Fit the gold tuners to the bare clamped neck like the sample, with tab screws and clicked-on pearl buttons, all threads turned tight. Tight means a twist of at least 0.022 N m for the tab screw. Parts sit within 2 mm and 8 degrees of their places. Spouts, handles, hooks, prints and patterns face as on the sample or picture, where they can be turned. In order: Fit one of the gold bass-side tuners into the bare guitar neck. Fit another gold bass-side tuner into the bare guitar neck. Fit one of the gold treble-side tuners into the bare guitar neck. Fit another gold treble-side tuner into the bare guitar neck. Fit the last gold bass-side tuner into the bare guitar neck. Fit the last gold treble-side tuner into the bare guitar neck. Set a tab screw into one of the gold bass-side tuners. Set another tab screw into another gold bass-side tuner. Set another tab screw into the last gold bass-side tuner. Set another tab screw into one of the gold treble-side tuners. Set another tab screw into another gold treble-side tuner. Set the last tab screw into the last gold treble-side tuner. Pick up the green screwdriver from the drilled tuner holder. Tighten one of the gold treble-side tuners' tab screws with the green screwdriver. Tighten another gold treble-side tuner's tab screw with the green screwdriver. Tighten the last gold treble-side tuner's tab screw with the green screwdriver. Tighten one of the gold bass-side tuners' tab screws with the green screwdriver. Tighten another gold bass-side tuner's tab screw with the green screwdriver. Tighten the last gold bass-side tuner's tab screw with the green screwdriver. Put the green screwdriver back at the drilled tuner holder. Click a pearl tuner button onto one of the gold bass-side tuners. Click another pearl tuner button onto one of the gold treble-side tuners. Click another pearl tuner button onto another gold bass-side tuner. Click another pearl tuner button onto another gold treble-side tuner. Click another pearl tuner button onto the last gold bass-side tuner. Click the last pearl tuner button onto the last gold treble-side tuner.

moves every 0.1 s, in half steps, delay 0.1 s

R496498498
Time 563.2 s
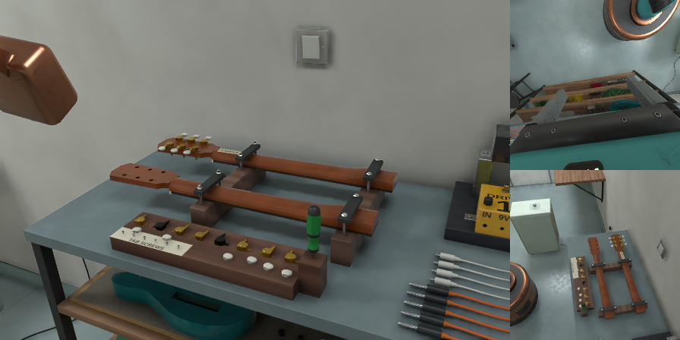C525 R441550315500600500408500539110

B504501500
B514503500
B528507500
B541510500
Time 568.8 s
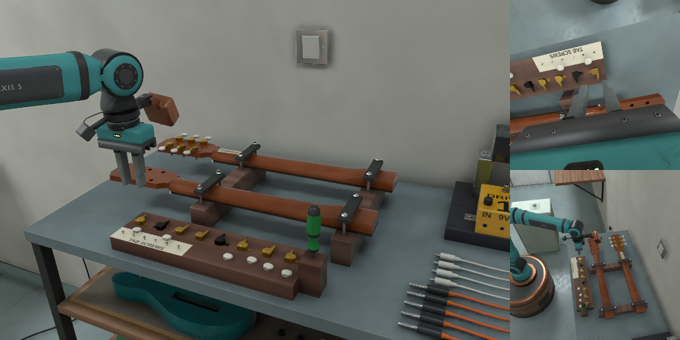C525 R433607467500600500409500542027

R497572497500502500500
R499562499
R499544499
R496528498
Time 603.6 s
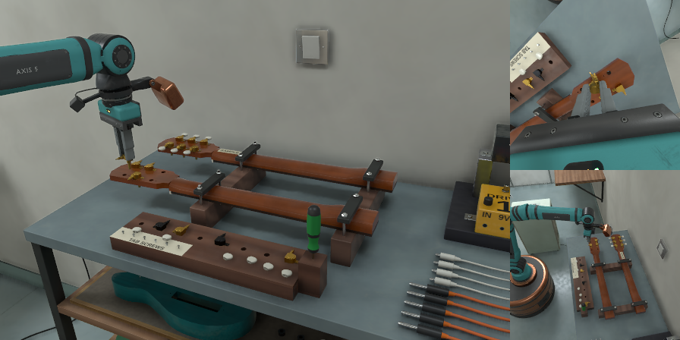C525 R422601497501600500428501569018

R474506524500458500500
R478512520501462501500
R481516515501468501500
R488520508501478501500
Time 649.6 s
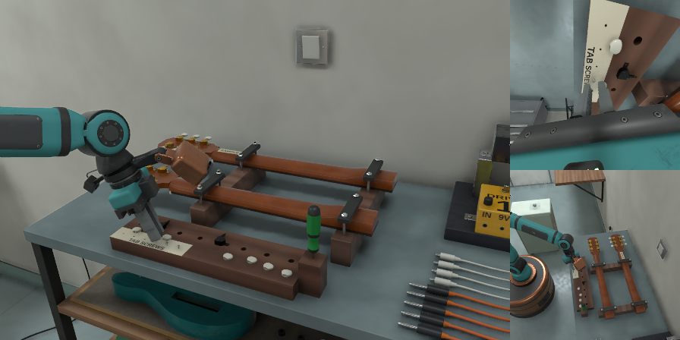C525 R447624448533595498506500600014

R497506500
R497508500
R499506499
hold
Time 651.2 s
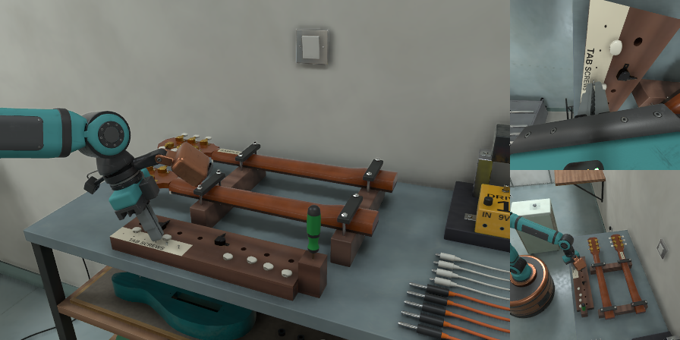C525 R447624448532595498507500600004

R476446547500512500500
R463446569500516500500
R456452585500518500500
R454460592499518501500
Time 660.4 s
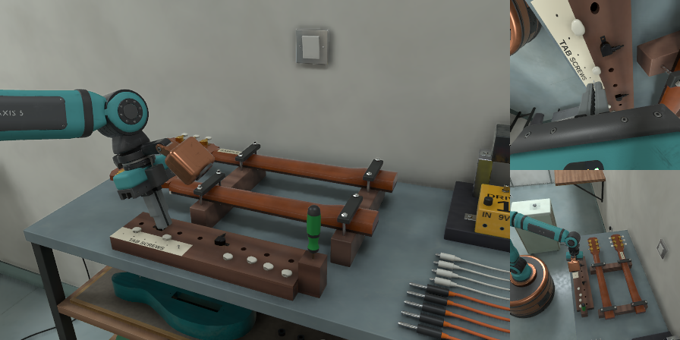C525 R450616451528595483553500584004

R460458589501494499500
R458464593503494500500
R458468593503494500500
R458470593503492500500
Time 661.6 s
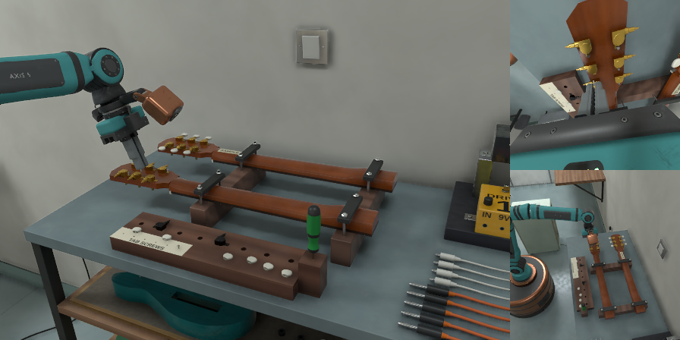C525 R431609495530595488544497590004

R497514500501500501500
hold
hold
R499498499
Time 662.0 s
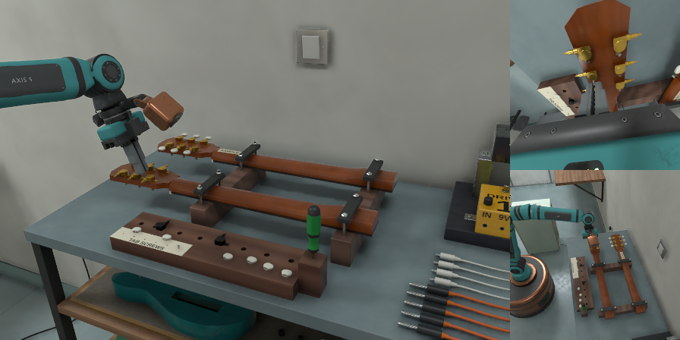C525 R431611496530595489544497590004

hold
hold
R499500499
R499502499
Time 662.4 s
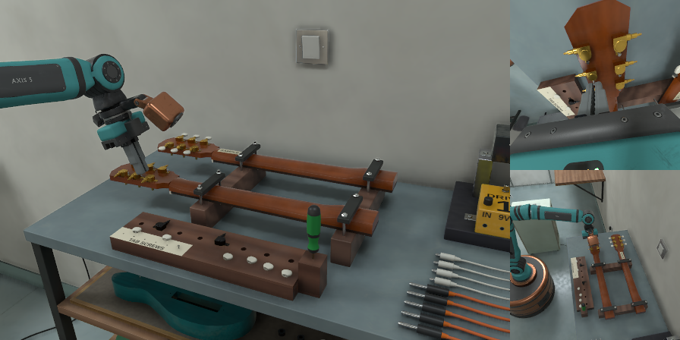C525 R431611496530595489544497590004

R499508499
R499510499
hold
R499502499
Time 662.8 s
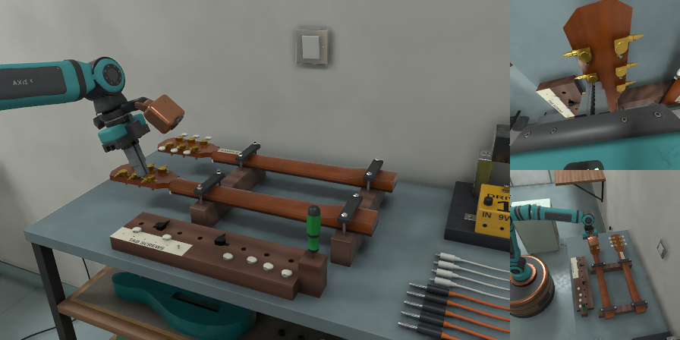C525 R431613496530595489544497590004

hold
hold
R499500499500500500510
hold
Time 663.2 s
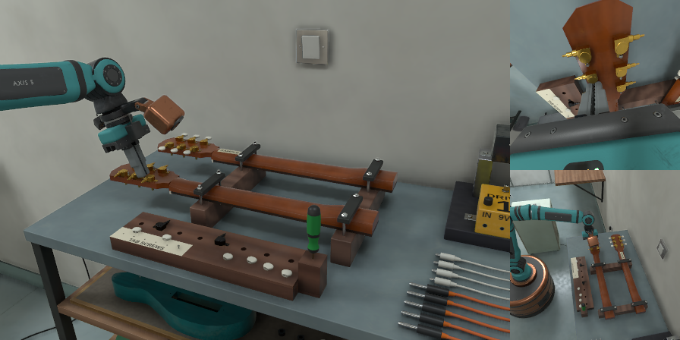C525 R431613496530595489544497590004

hold
hold
R497486497
R500470494
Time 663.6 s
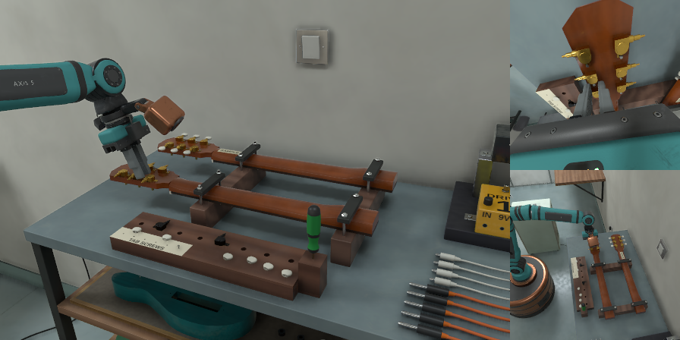C525 R431613496530595488544497590014

R509460475
R525464447
R537478422499500499500
R545494410
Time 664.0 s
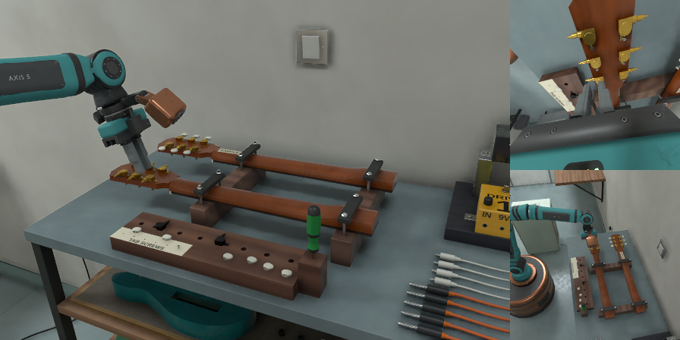C525 R435607488530595488544497590014

R546508408497500500500
R545514407
R545518407
R545518407
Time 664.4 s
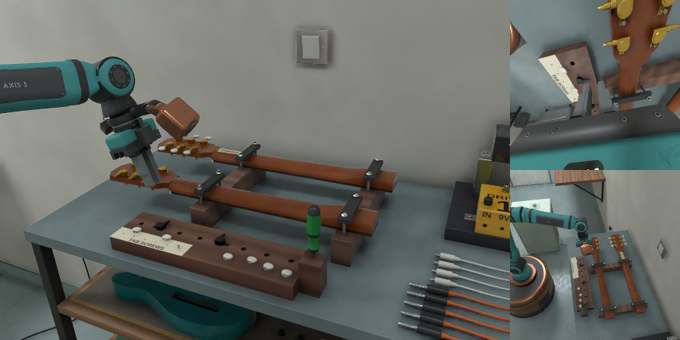C525 R444610471529595487544498590014

R545518407497500500500
R545520410
R545524410
R543528411
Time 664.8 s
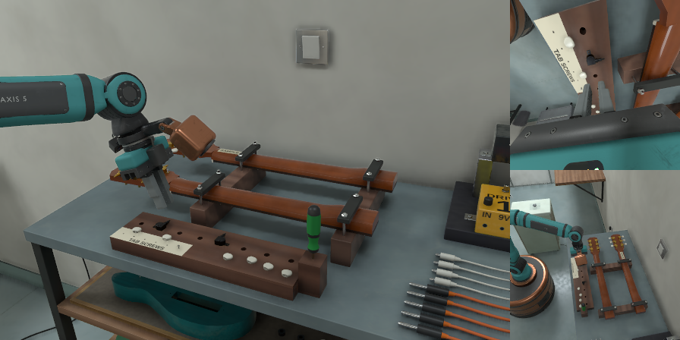C525 R453614454529595487544499590014

R536534421
R529540437497500500500
R517540460
R509534478
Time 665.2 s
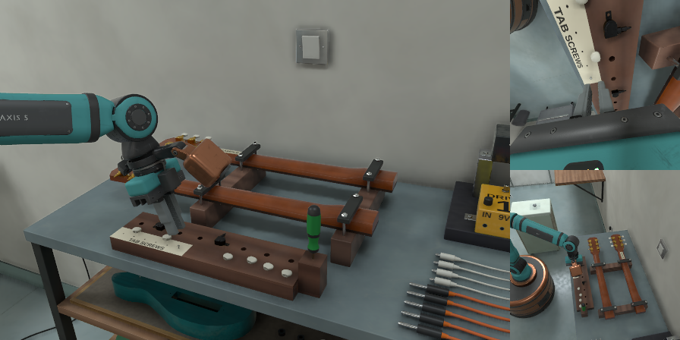C525 R459621442529595486544500590014

R500522492
hold
hold
hold
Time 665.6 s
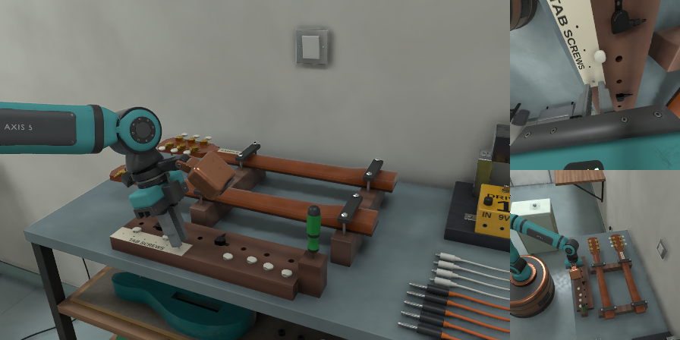C525 R459624441529595485544501590014

R499502499
R499506499
R497508500
R497506500
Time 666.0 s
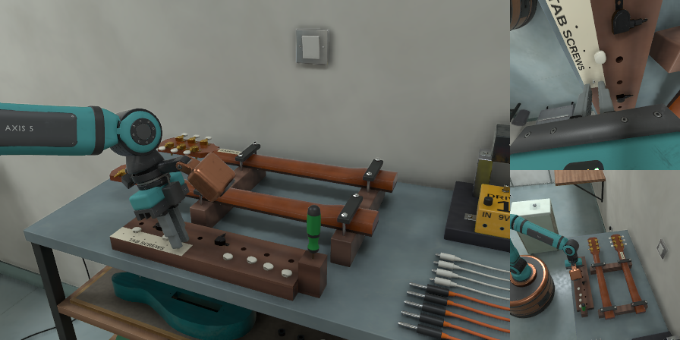C525 R460626441529595485544501590014

hold
hold
R499498499500500500487
hold
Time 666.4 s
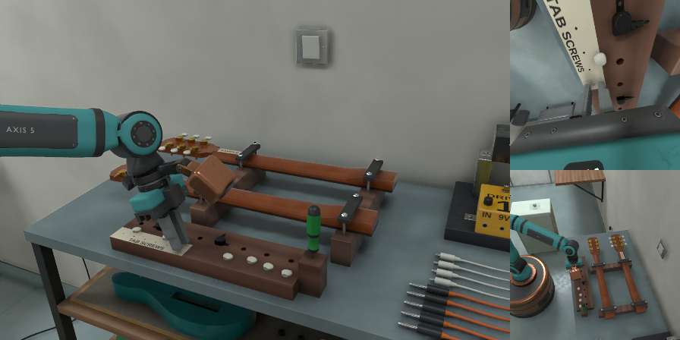C525 R460626441529595485544501590014

hold
hold
hold
hold
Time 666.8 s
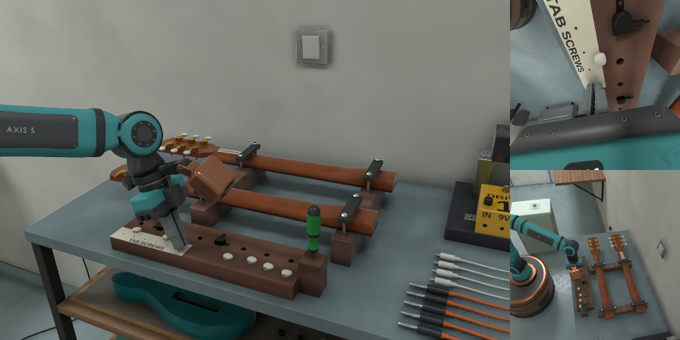C525 R460626441529595485544501590004

R496488498
R496478501
R491460511
R488448528501500499500
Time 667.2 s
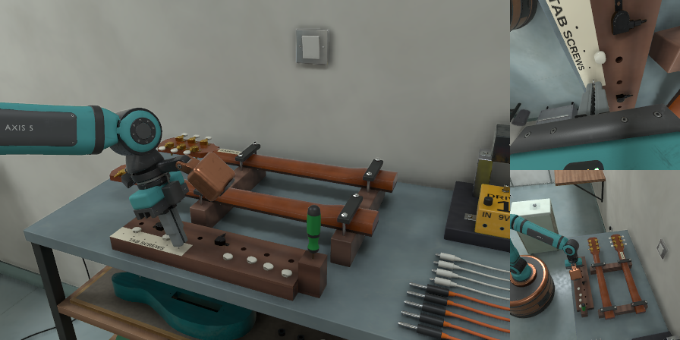C525 R459623442529595485544501590004

R478442556
R467444579
R459450598503500500500
R458456605
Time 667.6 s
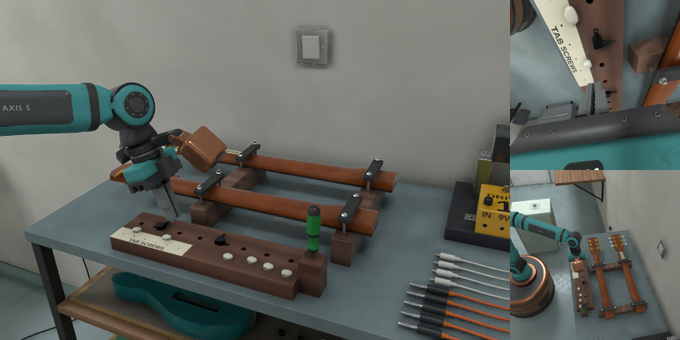C525 R454613455530594486544500590004

R456462606503500500500
R456466609503500500500
R456468609
R456474606504500499500
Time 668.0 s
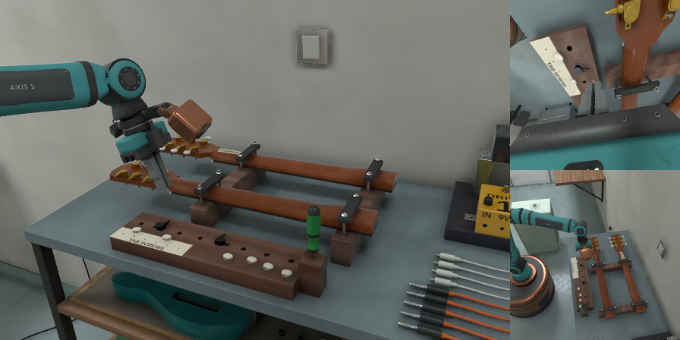C525 R446607475530595487544499590004

R462488595
R467502577
R478516550
R486524526
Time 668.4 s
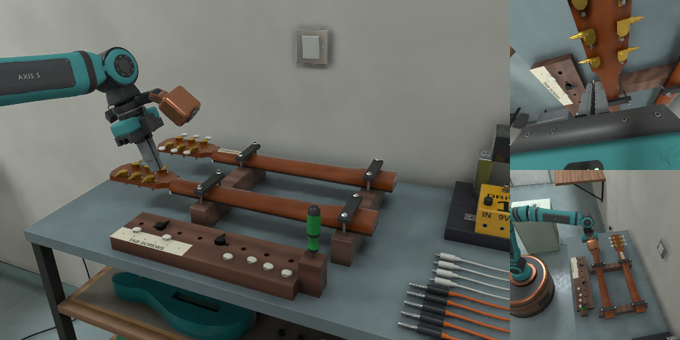C525 R441607490530595488544497590004

R494522508
R499516501
R499508499
hold
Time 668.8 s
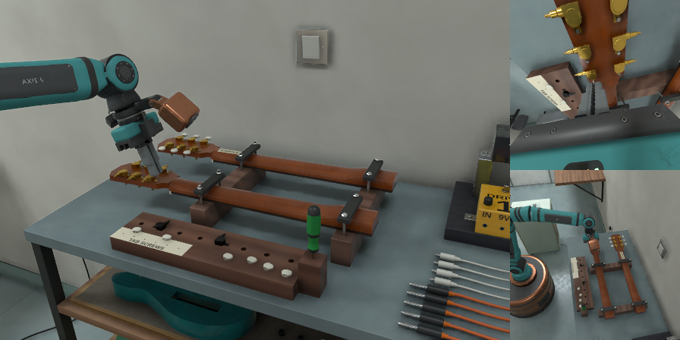C525 R440611491530595488544497590004

hold
hold
R499500499
R499502499
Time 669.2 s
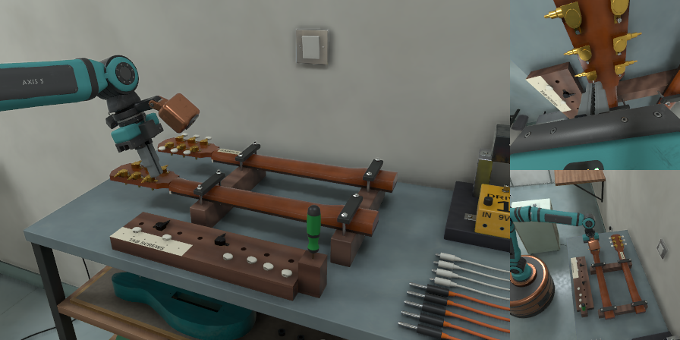C525 R440611491530595488544497590004

R499508499
R499510499
hold
hold
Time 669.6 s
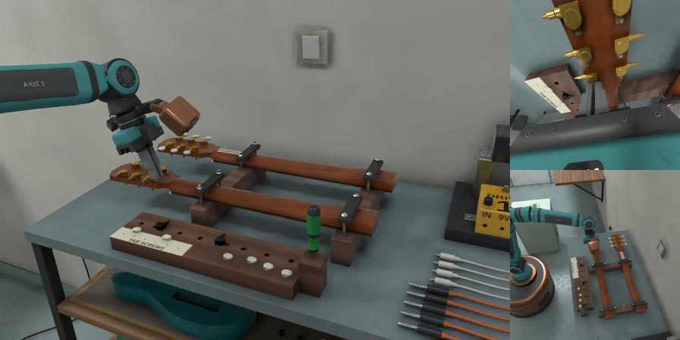C525 R440613491530595488544497590004

hold
R497500500500498500510
hold
hold
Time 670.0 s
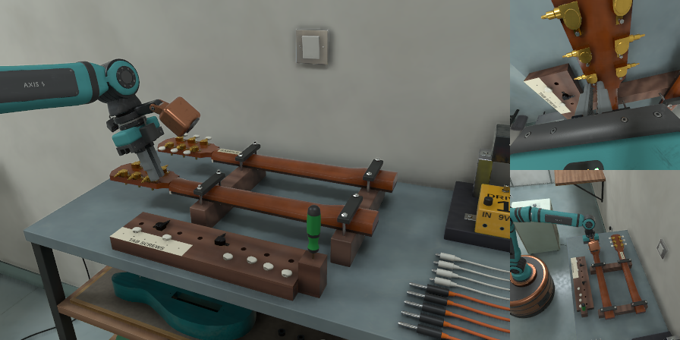C525 R440613491530595489543497590014

R499496499
R500486497
R503468494500496500500
R512452486501486501500
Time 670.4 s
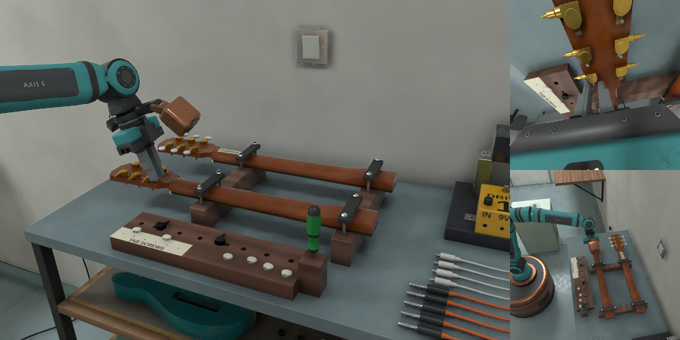C525 R440611491530595489542497590014

R527448473503476503500
R538456462501468504500
R546464455501466504500
R546474455501464504500
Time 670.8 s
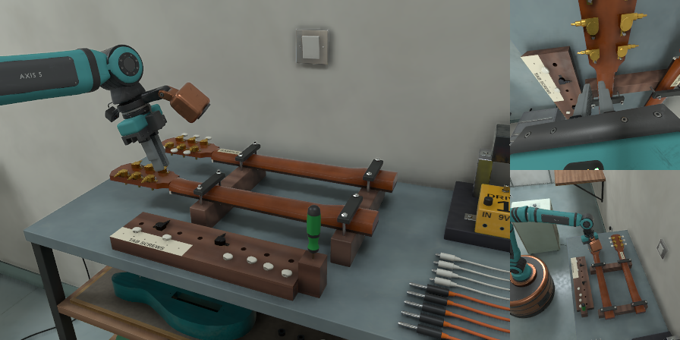C525 R447603485529596495526497597014

R547478454501464504500
R547482454500464506500
R547484454500464506500
R547486454500466506500
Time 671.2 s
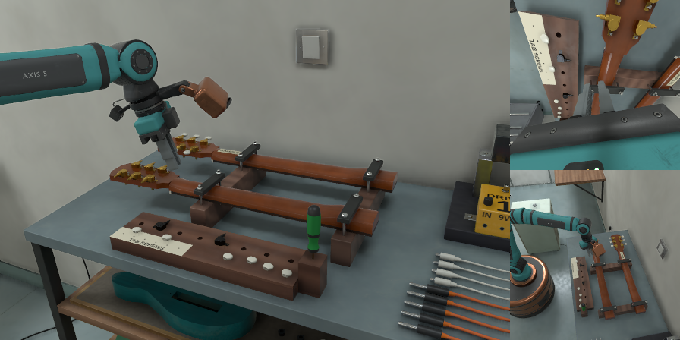C525 R456600477525597502502498600014

R547484454500466506500
R547484454498466504527
R547486454498464504500
R546486455498464504500
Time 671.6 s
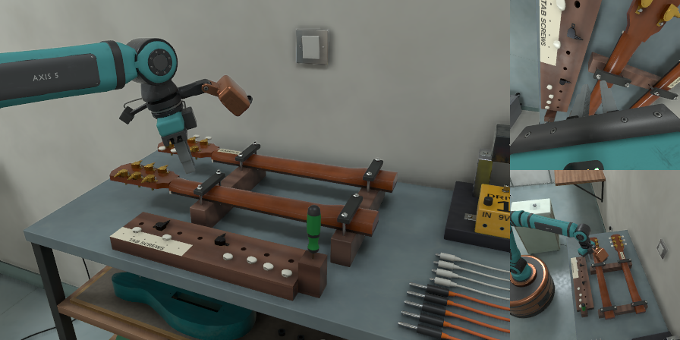C525 R465598469521598506480498598040

R546484455498464504500
R546486455498466504500
R547486454498466504500
R547486454498464504500
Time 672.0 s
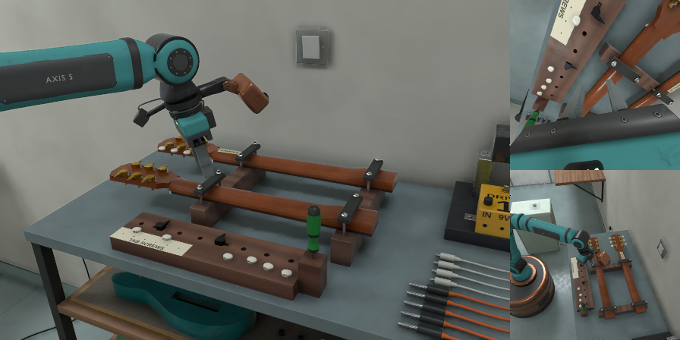C525 R474596461516598509458498591041

R547484454497464503500
R547484454496464504500
R547486457496466504500
R547488457496466504500
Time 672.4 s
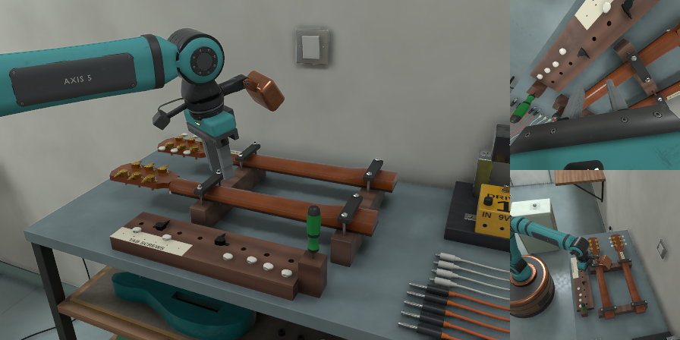C525 R484594453511599510438499579041

R546484455497466503500
R546484452494464503500
R546484452494464503500
R546486455494464503500
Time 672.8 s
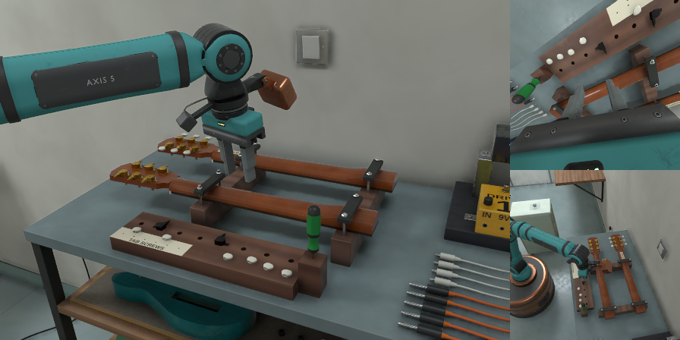C525 R493591444507599510422499563041

R547486457494466503500
R546486455494466503500
R547486454496466501500
R547486454496464501500
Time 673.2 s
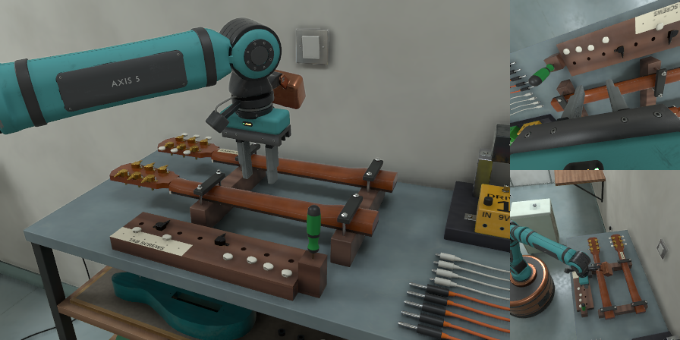C525 R502589436503600507410500544041

R547486454496464501500
R547488454493464501500
R546490455493466501500
R546492455494466500500
